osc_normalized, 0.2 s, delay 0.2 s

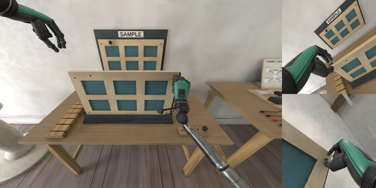R 628 -189 1108, 100 -7 0, 0 0 100, 9, tips 15 30 124, 15 64 125, 6 43 73, -10 41 64, -22 40 58. L 556 332 1286, 30 0 -95, -95 5 -30, 17, tips 15 -31 124, 24 -63 125, 6 -63 125, -10 -40 66, -21 -39 59. Base. Head 0 28. Camera 137 0 1338, 83 0 -56, 0 -100 0

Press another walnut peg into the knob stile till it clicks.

[0.006, -0.005, 0.044, 0.000, 0.000, 0.000, 0.83, 0.000, 0.000, 0.000, 0.000, 0.000, 0.000, 0.000, 0.000, 0.000, 0.000, 0.000, 0.000, 0.006, -0.007, 0.007, 0.000, 0.000, 0.000, 0.000, 0.000, 0.000, 0.63, 0.000, 0.000, 0.000, 0.000, 0.000, 0.000, 0.000, 0.000, 0.000, 0.000, 0.000, 0.000, 0.000, 0.000, 0.000, 0.000, 0.000, 0.000, 0.000, 0.000]
